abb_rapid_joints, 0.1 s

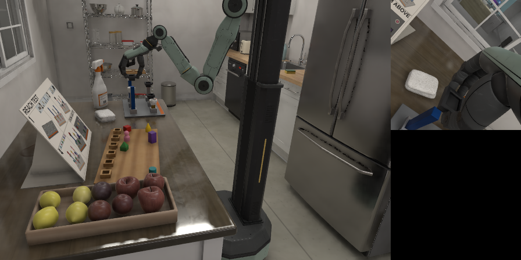R joints 18 12 130 10 -99 -18, 572 -114 1140, 13 -11 -99, 99 5 12, 39, tips 20 25 149, 31 84 150, 9 84 150, -14 52 67. Torso joints 780. Base. Camera 609 1398 1462, -23 -89 -39, -97 23 4
MoveAbsJ [18.4,12.2,130.4,9.7,-98.9,-18.1], vmax, fine, tool0;
g_MoveTo 39.4;
Set_thumb [19.7,25.4,148.6];
Set_index [31.1,83.7,149.8];
Set_middle [8.5,84.1,150.0];
Set_ring [-13.5,51.6,67.0];
Set_torso [780.4];
Set_base [0.0,0.0,0.0];

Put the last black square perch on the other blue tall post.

MoveAbsJ [18.8,9.8,129.1,9.0,-95.1,-18.9], vmax, fine, tool0;
g_MoveTo 24.6;
Set_thumb [20.6,38.6,145.7];
Set_index [30.4,78.2,148.7];
Set_middle [7.7,78.0,148.4];
Set_ring [-13.5,51.6,66.9];
